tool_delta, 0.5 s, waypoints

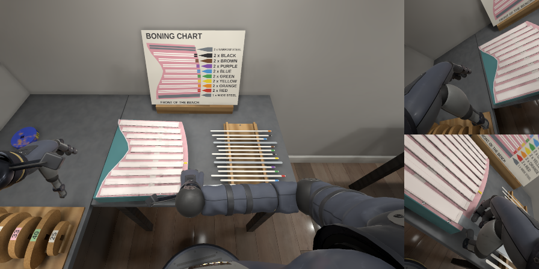R -47 663 248, 3 100 0, -8 0 100, 7, tips 18 31 107, 18 62 108, 7 44 67, -10 42 60, -22 41 55. L -338 435 210, 0 100 0, 22 0 -98, 96, tips 15 12 123, 21 -106 124, 4 -106 125, -13 -107 122, -28 -104 102. Base. Head -13 53. Camera 1468, 0 80 60, 100 0 0

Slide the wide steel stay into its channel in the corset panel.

R499500500500500500506t500496501i500504499m500500500r500500500l501499501 L500500500 B500500500 E501500
